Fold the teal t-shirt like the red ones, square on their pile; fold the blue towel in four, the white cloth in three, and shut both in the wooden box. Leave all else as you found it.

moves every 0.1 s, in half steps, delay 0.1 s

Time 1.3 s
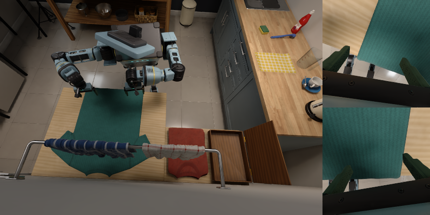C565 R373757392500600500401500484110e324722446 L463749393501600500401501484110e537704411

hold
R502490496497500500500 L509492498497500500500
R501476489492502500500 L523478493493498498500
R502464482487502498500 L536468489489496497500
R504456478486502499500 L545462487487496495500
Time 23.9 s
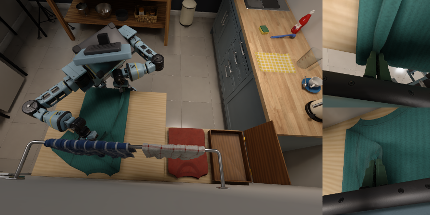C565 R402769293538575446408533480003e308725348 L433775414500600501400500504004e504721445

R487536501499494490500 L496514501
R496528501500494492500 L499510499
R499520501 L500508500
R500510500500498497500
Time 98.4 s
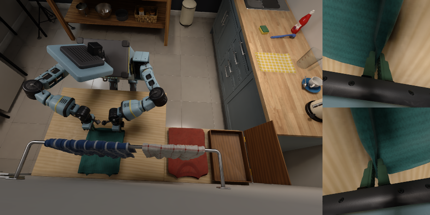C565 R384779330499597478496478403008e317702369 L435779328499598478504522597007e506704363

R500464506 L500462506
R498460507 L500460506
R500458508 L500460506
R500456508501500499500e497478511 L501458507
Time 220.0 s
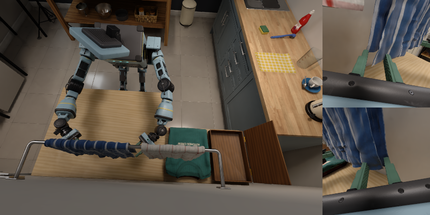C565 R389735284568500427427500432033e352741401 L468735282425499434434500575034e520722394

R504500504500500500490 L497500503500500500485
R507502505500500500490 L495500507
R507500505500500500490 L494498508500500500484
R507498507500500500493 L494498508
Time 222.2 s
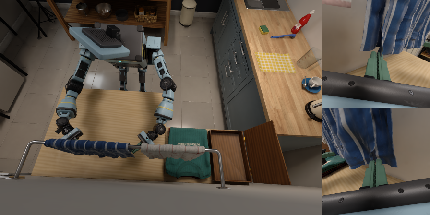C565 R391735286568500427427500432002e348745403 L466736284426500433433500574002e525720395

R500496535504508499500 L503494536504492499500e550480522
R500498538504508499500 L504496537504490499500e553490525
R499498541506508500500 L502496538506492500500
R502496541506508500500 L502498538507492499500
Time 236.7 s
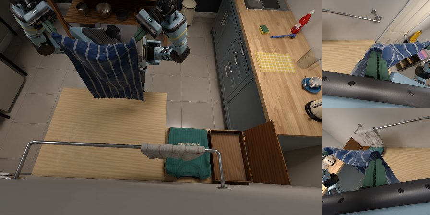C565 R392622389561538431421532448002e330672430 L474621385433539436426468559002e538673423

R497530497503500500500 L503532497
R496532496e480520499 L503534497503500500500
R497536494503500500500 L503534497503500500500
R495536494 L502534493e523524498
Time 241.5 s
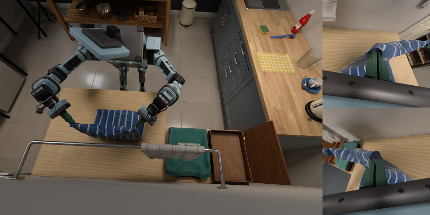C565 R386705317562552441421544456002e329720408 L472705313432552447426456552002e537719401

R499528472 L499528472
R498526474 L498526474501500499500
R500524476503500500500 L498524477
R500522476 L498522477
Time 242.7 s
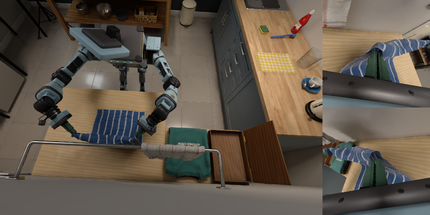C565 R386716306562553442421544457002e337722404 L471716302433553448426455550002e529722397

hold
hold
hold
hold
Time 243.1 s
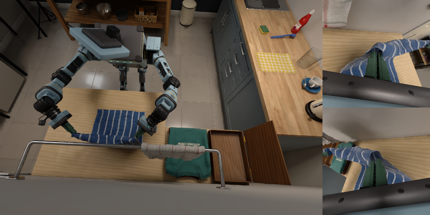C565 R386716306562553442421544457002e337722404 L471716302433553448426455550002e529722397

hold
hold
hold
hold
hold
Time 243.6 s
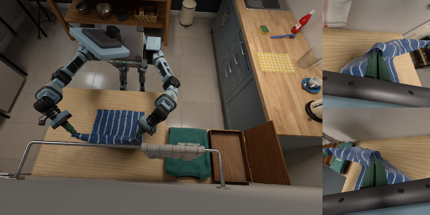C565 R386716306562553442421544457002e337722404 L471716302433553448426455550002e529722397

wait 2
R499512499503500500500 L501510499503500500500
R497522500506502500500 L501522499506500500500
R497528500506502500500 L501528499507500499500
R497528500506500500500 L501528499507498499500
R497530500507500499500e497502500 L503530500507498499500
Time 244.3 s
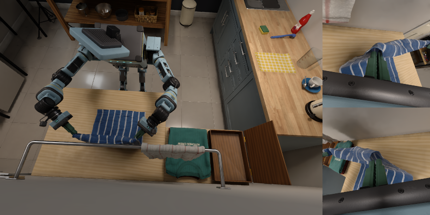C565 R386720306561555443421546459002e336723404 L472720302433554450426454549002e529723397

R499532501507500499500 L504534502507500499500
R497530503507500499500 L504532504507500499500
R500532506507500499500 L502530509507500499500
R499530514507500499500 L502530514507500499500e517512509
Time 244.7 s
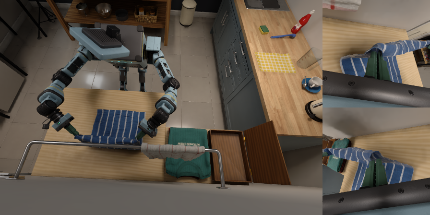C565 R385726306562557446421548461002e336725405 L472726302433557452425452546002e529725397

R499530523508500500500 L502530523507500499500e524514511
R500530530508500500500 L500530530508500500500e528520516
R500532535507500499500 L500532535508500500500e532520517
R498532540507500499500 L499530541508500500500
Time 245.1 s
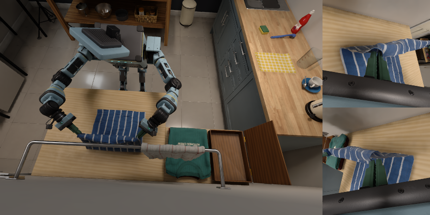C565 R385733310562560449421550464002e332729407 L473733306434560455425450543002e534729399

R498530542508500500500 L499530544508500500500
R499530544508500500500 L499530544508502500500
R501532543510500499500 L499530541508502500500
R500534538509498498500 L500530538508500500500
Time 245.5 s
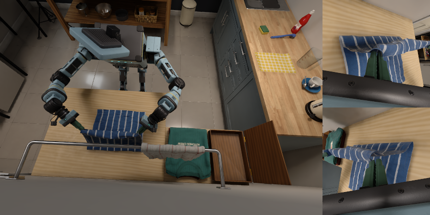C565 R385740319562563452421552467002e325735411 L472740315434563459425447540002e541733403

R500532538509498498500 L501532537510500499500
R501532537510500499500 L501532537510500499500
R501532537510500499500 L501532537508500500500
R500532538508498500500 L502532538508502500500
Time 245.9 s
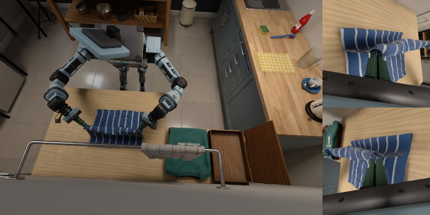C565 R385747328562565457422555471002e320739416 L473747324434566463425445536002e546737407

R501530540507498499500 L502530538508502500500
R501530540509500498500 L501530540508500500500
R501530537509500498500e479508522 L500530538508500500500
R501530537510500499500 L501530537508500500500
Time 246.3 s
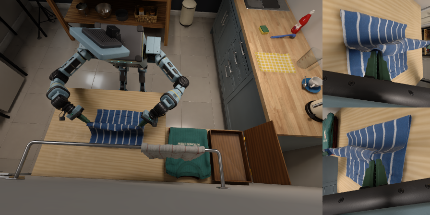C565 R385753335563567461423557473002e316743420 L473753331434567467425443534002e551740412

R501528537508498500500 L503528536508500500500e520502519
R501528537507498499500 L501526537508502500500
R501526537509500498500 L501524537508502500500
R500526535509500498500 L501526537508500500500
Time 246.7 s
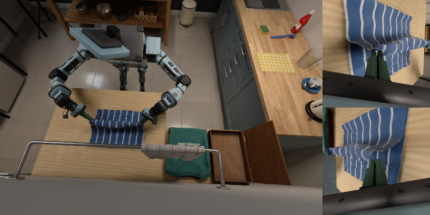C565 R385759343564569465423559476002e312745425 L473759339434569471425441530002e555741416

R501524534507500499500 L501524534508500500500
R503524533507500499500 L503522533507500502500
R501522531507498499500 L503520530507500502500
R500520530507498499500 L500520530507502502500
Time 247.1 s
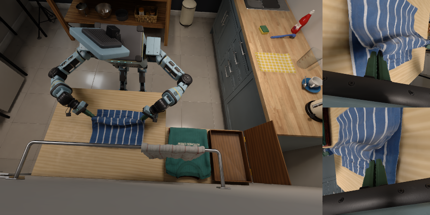C565 R386764351564570469424562480002e309747429 L473764347433570476426439527002e558743420

R501518528 L501518528506502500500
R502518526504500499500 L500518527506500500500
R502514526506500500500 L502516526506500500500
R502514523507500499500 L502514523506500500500
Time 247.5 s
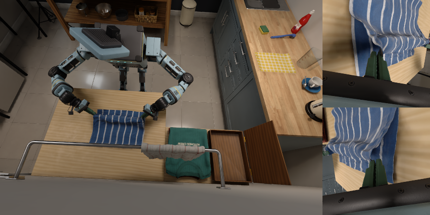C565 R386769358565571473424563482002e306748433 L474769354432571480426437524002e560744423

R501512518 L501512518
R499508511 L501506510
L500502503
L500500500
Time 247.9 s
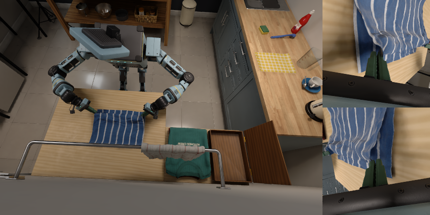C565 R386771361566571475425564484002e305749435 L474771357432571481427436523002e562745426

hold
hold
hold
R501504504504500499500 L500504506504500502500
R501508510506498497500 L501510510507500502500
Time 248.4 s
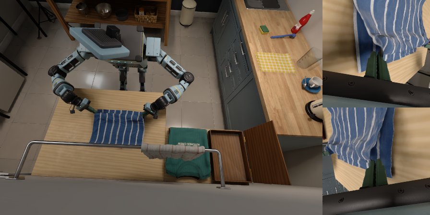C565 R386772362566571475425564485002e305749435 L474771358432571482427436523002e562745426

R501514516507498496500 L501514516508500503500
R501514518507498496500 L501516518508500503500
R499514520507498496500 L499514520508502503500
R499516520509498498500 L499516520508502503500
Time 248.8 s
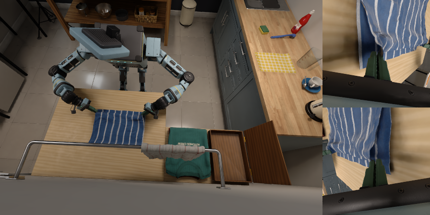C565 R386774365568571479426567487002e304750437 L474774361431571485428433519002e563746427

R501516518 L499516520
R501514518 L501514518
R501512516 L502512517
R501510513e492496510 L501510513
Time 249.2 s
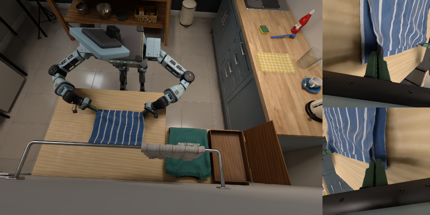C565 R386778369569571482427568489002e303751439 L474778365430570488429432518002e564747429

R501506507 L498506507
hold
L500500500
hold
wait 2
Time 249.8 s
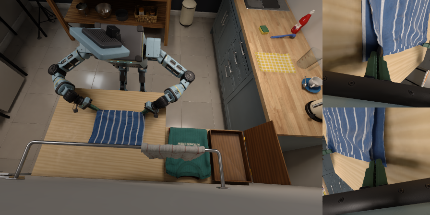C565 R387779370569571482427568489002e302750440 L474779366430570489429432517002e565747430

R497502506 L501500504e504490502
R497502511499502499500 L501502510
R495502513 L501502510
R497500511500500500512 L500502508500500500512
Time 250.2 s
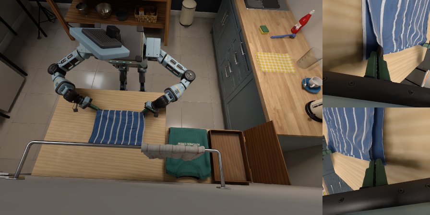C565 R386779372569570482428568489002e301750442 L474779367430570489429432518002e565745431

R501498507 L497498506
R506494503500500500516 L493492504500500500518
R507492502 L493490501
R506492500 L497494500
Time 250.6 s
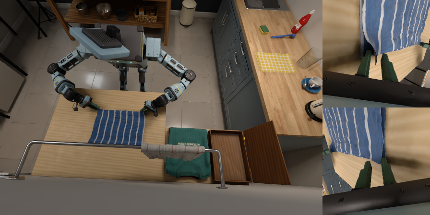C565 R386778373569570481428568489021e301750443 L473778369430570488429432518022e566745431

R496494501 L507496499
R486496502 L518498499
R477498502 L530498500
R476498500500500500503 L533496500
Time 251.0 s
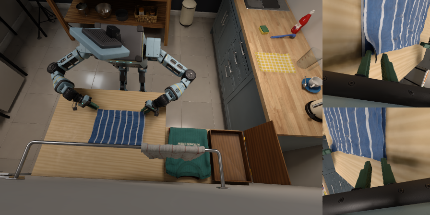C565 R385777373569570481428568489021e300749443 L475777369430570488429432518022e566745432

R484498501 L521498500
R494500500 L507500499
hold
R500500500
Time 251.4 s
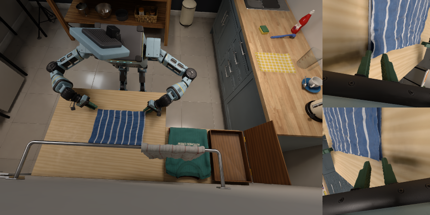C565 R382777374569570481428568489024e299749445 L479777369430570488429432518022e568744434

hold
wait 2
R490490498 L513488499500500500503
R480480496 L523478498
R478472493 L527472497
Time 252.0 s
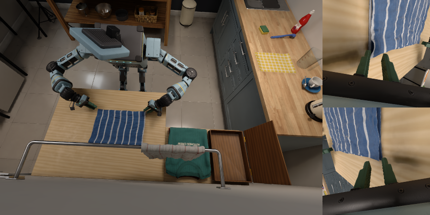C565 R381775373569570481428568489024e299748445 L481775368430570488429432518025e568743435

R481472493501500501503 L526472498500500497500
R488472492501500507500 L519470497500498492500
R493472490502502514500 L510470499502498485504
R499472484501504518500 L503472500504496478500
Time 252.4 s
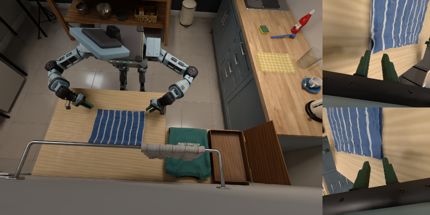C565 R377769372566573482425565489027e298746445 L486769368433573488426435517029e570740436

R501470480500506521503 L500472500504496475500
R505472476502506523500 L497472500506496473500
R510472469502504523500 L496472501504496472503
R516474464502504523500 L493474501503496473500
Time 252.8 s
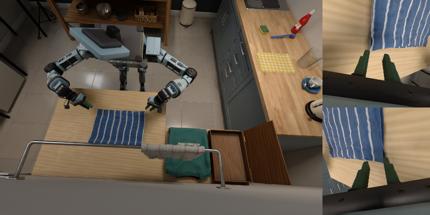C565 R378763367553582480416553493030e302742436 L486763368448585489414450513032e567737430

R519474461500504521503 L487474501504496475500
R525478459500504521500e544468441 L480478502505496476500
R529482458500504521500 L476480503505496476503e463474453
R533482459501504518500 L473484503504498478500
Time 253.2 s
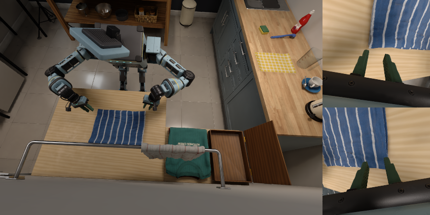C565 R382758359539590480408539496033e311737424 L483758369466593490406467509035e560733420

R536484462499504517500 L470484503502498479500
R536490465499504514500 L469490504504498483500
R531492472499504511503 L472492501502498487500
R519496483501502507500 L482496501500498492500
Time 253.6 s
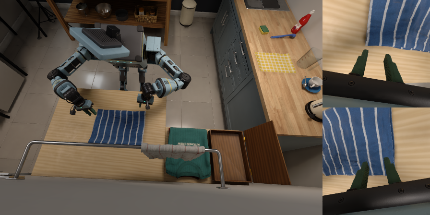C565 R390755351527594479404528499035e322731413 L476755369480598492402481507035e552729411

R506498495500500503500
hold
hold
hold
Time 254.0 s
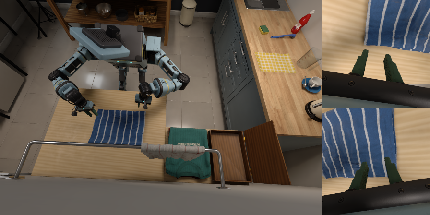C565 R391755349525595479403525499036e326730410 L475754369483598492402483506035e549728408

hold
B500499500
B502495502
R500500500 B503489504
B505483505
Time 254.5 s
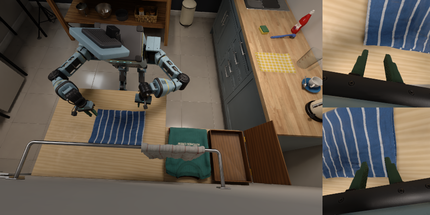C565 R391754349525594479403525499036e325730410 L474754369482598491402483506035e548728408

B507477506
B508473508
B509469509
B509467510
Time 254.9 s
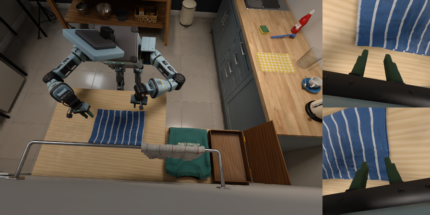C565 R383755345526594480403525497036e318730406 L466754367483598491402483504035e541728408

B510465510
B511464511
B511465510
B510466510
